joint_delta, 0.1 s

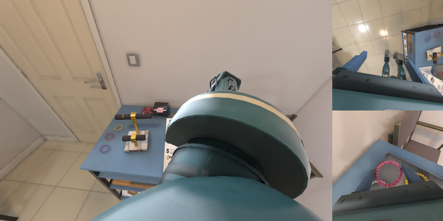R joints 48 85 -116 65 -125 51 130, 101 -798 60, -40 -67 -63, -90 41 14, 77. L joints 110 32 -80 68 99 -115 40, 527 218 500, 0 0 -100, 0 -100 0, 110. Torso joints 486. Base. Head -59 40. Camera 73 -73 644, 39 -66 -64, -86 -51 0

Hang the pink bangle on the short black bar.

R552526544543525567347491 L500500500501500500500500 B500500500 E501500
